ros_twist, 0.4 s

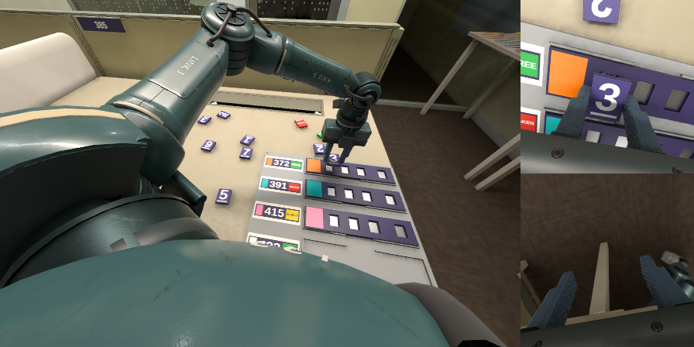R 551 -296 111, 1 -1 -100, -85 -53 0, 72. L 538 156 61, 0 0 -100, 54 -84 0, 37. Base. Head 42 49. Camera 87 52 461, 48 44 -76, 67 -74 0

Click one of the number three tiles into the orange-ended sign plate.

right_twist: {linear: {x: 0.000, y: 0.000, z: 0.000}, angular: {x: 0.00, y: 0.00, z: 0.00}}
right_gripper: {position: 0.072}
left_twist: {linear: {x: -0.001, y: 0.000, z: -0.025}, angular: {x: 0.00, y: 0.00, z: -0.03}}
left_gripper: {position: 0.000}
cmd_vel: {linear: {x: 0.000, y: 0.000}, angular: {z: 0.000}}
head: {pan: 0.00, tilt: 0.00}
